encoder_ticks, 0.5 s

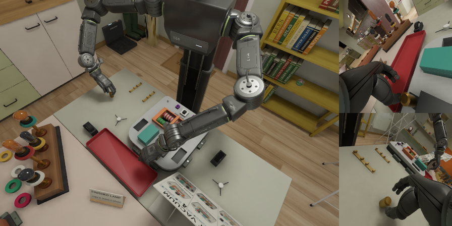R joints 66 78 -104 95 128 -46 -95, 379 -349 53, -1 0 -100, 11 99 0, 40, tips 12 13 104, 20 66 105, 5 66 105, -8 34 56, -18 33 50. L joints 80 26 -109 70 89 -27 0, 618 73 87, 0 -1 -100, -70 71 0, 29, tips 6 -20 103, 20 -61 105, 6 -62 105, -9 -34 56, -18 -33 50. Torso joints 811. Base. Camera 833 251 813, -52 -24 -82, -47 88 4
2799,2934,868,3133,3506,1528,972,40,12,13,104,20,66,105,5,66,105,-8,34,56,-18,33,50,2956,2346,805,2847,3060,1738,2053,29,6,-20,103,20,-61,105,6,-62,105,-9,-34,56,-18,-33,50,811,0,0,2048

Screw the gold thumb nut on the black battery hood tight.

2799,2933,868,3132,3505,1528,973,40,13,13,105,20,66,105,5,66,105,-9,34,55,-18,33,50,2990,2366,746,2929,2897,1758,2302,30,18,-19,104,20,-61,105,6,-61,105,-9,-34,56,-18,-33,50,812,0,0,2048
